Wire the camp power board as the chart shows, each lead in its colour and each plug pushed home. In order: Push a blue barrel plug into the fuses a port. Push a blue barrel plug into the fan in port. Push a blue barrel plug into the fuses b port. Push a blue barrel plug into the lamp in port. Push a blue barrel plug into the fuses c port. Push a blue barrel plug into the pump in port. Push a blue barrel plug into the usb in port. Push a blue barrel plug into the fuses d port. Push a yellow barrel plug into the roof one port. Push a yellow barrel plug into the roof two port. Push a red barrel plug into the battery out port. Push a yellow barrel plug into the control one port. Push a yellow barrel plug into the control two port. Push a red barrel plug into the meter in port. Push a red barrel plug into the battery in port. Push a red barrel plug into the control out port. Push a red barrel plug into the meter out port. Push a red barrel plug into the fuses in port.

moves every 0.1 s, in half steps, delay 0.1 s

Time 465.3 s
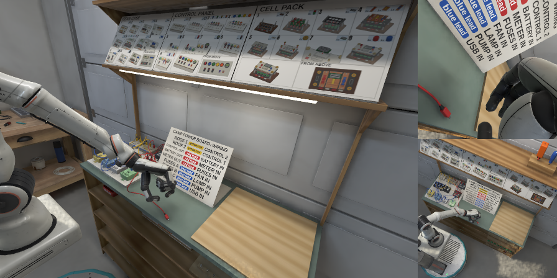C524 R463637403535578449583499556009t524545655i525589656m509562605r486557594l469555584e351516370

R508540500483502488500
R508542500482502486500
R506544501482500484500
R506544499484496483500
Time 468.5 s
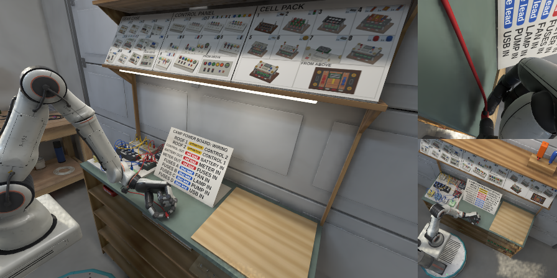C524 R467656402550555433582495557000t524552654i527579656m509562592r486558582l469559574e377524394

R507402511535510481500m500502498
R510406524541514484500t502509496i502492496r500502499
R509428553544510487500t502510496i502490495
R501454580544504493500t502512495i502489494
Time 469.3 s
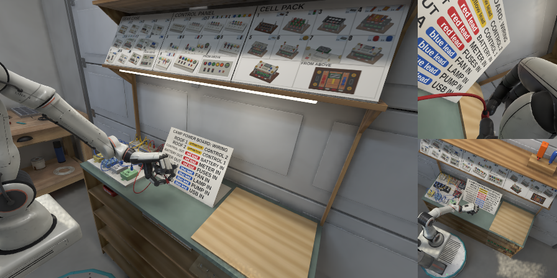C524 R462629425555578469583456535000t524552654i526579656m509564588r486560579l469559572e354516375

R440480584539492509500
R436482585540492511500
R430484583538492513500
R427482582536490514500
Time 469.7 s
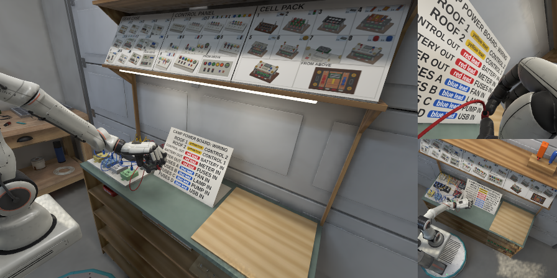C524 R447625445551586496584451525000t524552654i527579657m509564588r486560579l469559572e349516369

R424482578535490516500
R421484573533490519500
R416486570533490519500
R413488566532490521500
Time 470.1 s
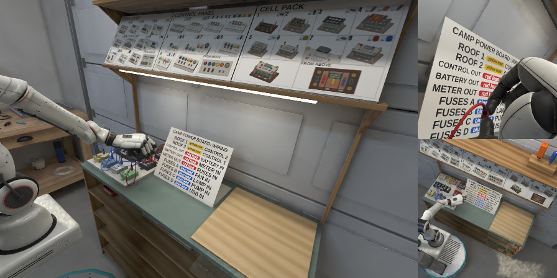C524 R430621464541588522587455518000t524552654i527579657m509564588r486560579l469559572e347516363

R410488561530490523500
R407490558531490525500
R411494557529494528500
R424498562528498532500
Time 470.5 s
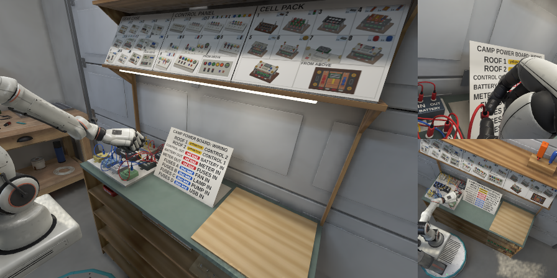C524 R409618479526586545593465513000t524552654i527579657m509564588r486560579l469559572e347516359

R450504580524504531500
R474514597518508531500
R486538596513510528500
R491558582508510525500
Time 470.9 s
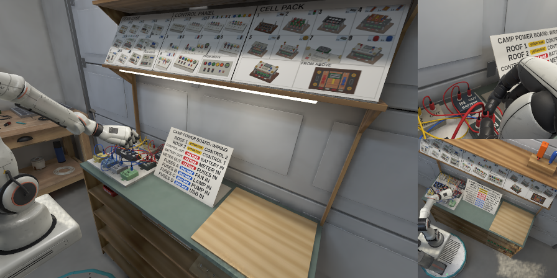C524 R396619497509580559599485505000t524552654i527579657m509564588r486560579l469559572e349516369

R493574557500508518500
R496582534492504510500
R499574513489502505500
R500558502490500502500
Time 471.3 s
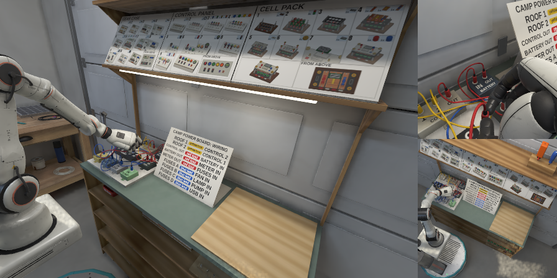C524 R393634511502581559600499499000t524552654i527579657m509564588r486560579l469559572e351519391

R501530498
R501510496
Rt502514494i502486493
Rt502509496i501490495r499501499
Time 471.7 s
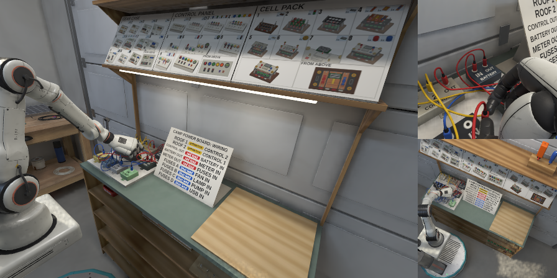C524 R393642511501583555600500499000t524552654i527579657m509564588r486560579l469559572e352521397

Rt502507497i501493496
hold
R501498498
R503498497t501507497
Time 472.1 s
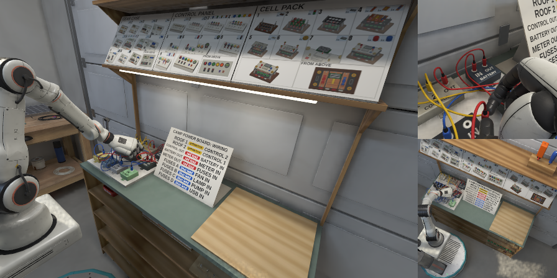C524 R393642511501583555600500499000t524552654i526580657m509564588r485561579l469559572e352521397

hold
hold
hold
R500504527
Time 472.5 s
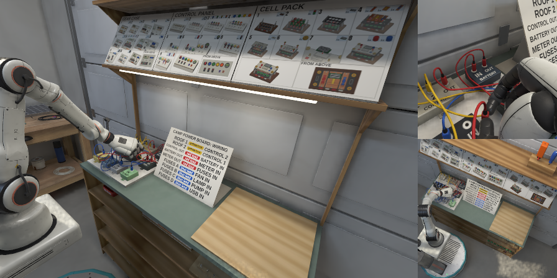C524 R394642511501583555600500499000t524552654i526580657m509564588r485561579l469559572e352521397

R500512551502500500500
R501522545i501492496
R499526523t502509496i502490495
R499522506500500500500t502511496i502489495
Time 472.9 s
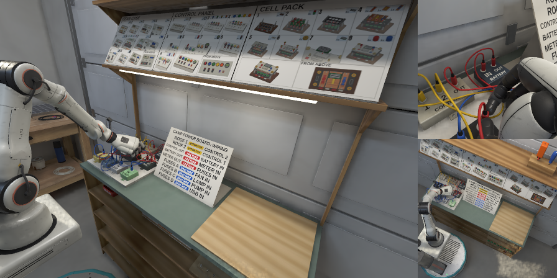C524 R394645519501583555600499499000t524552654i526580657m509564588r485561579l469559572e353524405

R500516500t502510496i502490495
R501512498t502507497i501492496
R501514498t502509496i501490495
Rt502511496i502489495
